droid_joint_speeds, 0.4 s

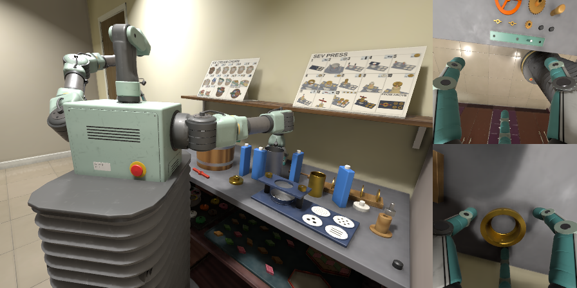R joints 95 55 -104 51 -112 100 99, 553 -548 819, 0 0 -100, 69 72 0, 108, tips 0 -62 147, 53 31 147, -54 31 147. L joints 129 32 -116 63 -105 126 -108, 559 291 1095, 0 0 -100, 0 -100 0, 142, tips 0 82 147, 71 -41 147, -71 -41 147. Torso joints 248. Base. Camera -539 -323 1213, 95 10 -28, 11 -99 4

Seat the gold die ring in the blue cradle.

[0.00, 0.00, 0.00, 0.00, 0.00, 0.00, 0.00, 0.34, 0.000, 0.019, 0.001, -0.014, -0.008, 0.000, 0.017, -0.009, 0.000, 0.00, 0.00, 0.00, 0.00, 0.00, 0.00, 0.00, 0.00, 0.000, 0.000, 0.000, 0.000, 0.000, 0.000, 0.000, 0.000, 0.000, 0.000, 0.000, 0.000, 0.000]
